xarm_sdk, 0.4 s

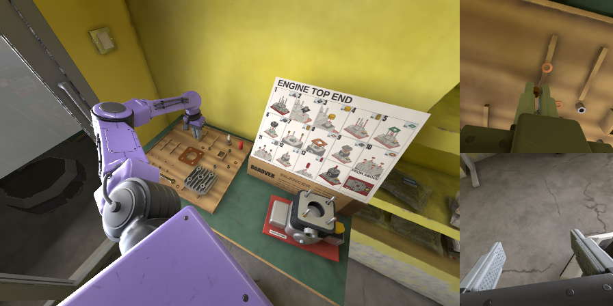R -100 -287 486, -82 0 -57, 0 100 0, 94. L 412 644 865, 1 0 -100, 37 -93 0, 10. Base. Head 48 50. Camera 103 57 1488, 43 47 -77, 74 -68 0
right.set_servo_cartesian([-100.3, -286.7, 486.4, 179.9, -55.3, -179.9])
right.set_gripper_position(850)
left.set_servo_cartesian([412.4, 643.6, 865.4, 179.9, -0.3, 21.9])
left.set_gripper_position(91)
base.move(0.0, 0.0, 0.0)
head.move(47.5, 50.0)

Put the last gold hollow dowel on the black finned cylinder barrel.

right.set_servo_cartesian([-100.8, -286.9, 486.2, 179.8, -55.2, -179.8])
left.set_servo_cartesian([402.0, 553.4, 900.5, 179.9, -0.3, 21.5])
left.set_gripper_position(0)
base.move(0.0, -0.1, 0.0)
